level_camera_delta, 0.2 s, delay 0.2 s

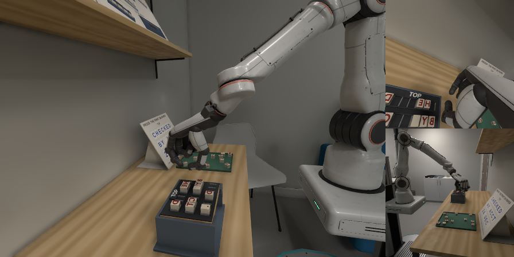R -30 260 549, -5 100 1, -83 -5 56, 8, tips 25 45 154, 25 88 156, 9 61 103, -14 57 89, -30 56 83. Base. Camera 379, -1 24 97, 100 3 0

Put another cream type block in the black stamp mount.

R515507613502542499501t500499500i500500500m500500503r500500504l501500502 B500500500
